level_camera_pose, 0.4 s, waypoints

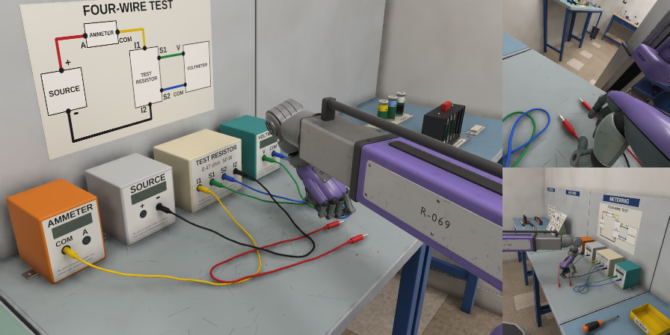R 162 485 868, 0 96 28, 75 18 -63, 18, tips 17 22 104, 17 74 105, 6 37 87, -8 32 78, -18 32 70. Base. Camera 532, 0 40 92, 100 0 0
R540621467500596528575518437018t500500500i500500500m500500500r500500500l500500500 B500500500

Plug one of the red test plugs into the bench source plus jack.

R543627470504598521575511434011t500505500i500495500m500500499l500501501
